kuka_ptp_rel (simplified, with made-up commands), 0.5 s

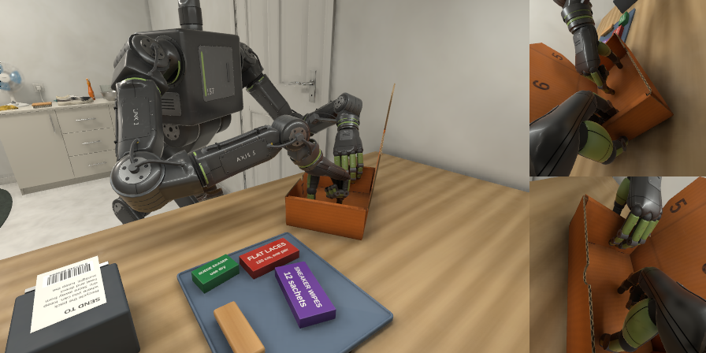R joints 35 39 -45 109 53 -66 -11, 466 -120 17, 11 -6 -99, 54 84 1, 47, tips 14 3 124, 15 87 125, 6 44 73, -10 41 65, -21 40 58. L joints 33 18 -31 97 59 -80 -46, 471 35 31, 14 -8 -99, -11 99 -10, 19, tips 15 -34 123, 21 -68 126, 4 -69 126, -13 -69 121, -28 -66 110. Torso joints 373. Base. Camera 610 -737 349, -42 83 -38, 90 44 -3

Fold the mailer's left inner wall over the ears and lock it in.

R: GRIP(43.7)
L: PTP_REL {A1 3.85, A2 -1.67, A3 -5.34, A4 -2.00, A5 -5.69, A6 -4.50, A7 3.60}
L: GRIP(20.3)
L: SET_thumb({thumb_x -0.5, thumb_y 4.0, thumb_z 1.0})
L: SET_index({index_x 0.5, index_y -3.5, index_z 0.6})
L: SET_middle({middle_x 0.0, middle_y -2.0, middle_z 0.5})
L: SET_ring({ring_x 0.0, ring_y -1.0, ring_z 0.0})
L: SET_little({little_x 0.0, little_y -1.0, little_z 0.0})
